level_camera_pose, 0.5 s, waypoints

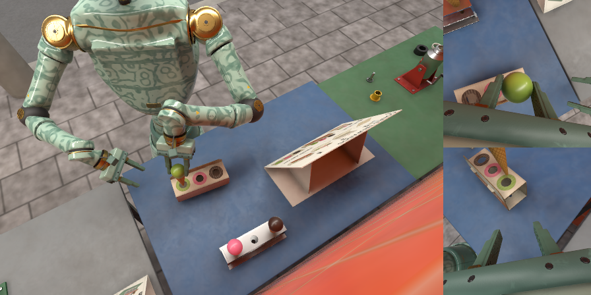R -332 867 398, 67 74 -10, -16 0 -99, 55. L -172 788 379, -6 91 -42, -99 1 16, 47. Base. Camera 980, -3 86 51, 100 3 0
R417717349567574490484500401055 L457697345494591458401501516047 B500500500

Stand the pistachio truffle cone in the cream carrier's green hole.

R417717349567574491485501401055 L456700346493592461401500516046
